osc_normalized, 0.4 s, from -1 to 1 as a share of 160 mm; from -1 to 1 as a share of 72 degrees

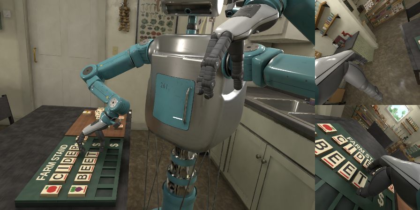R 362 -209 806, 0 0 -100, 80 -60 0, 58, tips 15 10 125, 21 83 125, 4 83 126. L 387 339 1183, 0 0 -100, -100 0 0, 96, tips 15 12 123, 21 -106 124, 4 -106 125. Base. Camera 709 509 1234, -68 -69 -27, -73 68 9

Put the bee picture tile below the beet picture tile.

[-0.195, -0.492, 0.121, 0.000, -0.001, 0.007, -0.26, 0.000, 0.000, 0.000, 0.000, 0.000, 0.000, 0.000, 0.000, 0.000, 0.000, 0.000, 0.000, 0.000, 0.000, 0.000, -1.00, 0.000, 0.000, 0.000, 0.000, 0.000, 0.000, 0.000, 0.000, 0.000, 0.000, 0.000, 0.000]
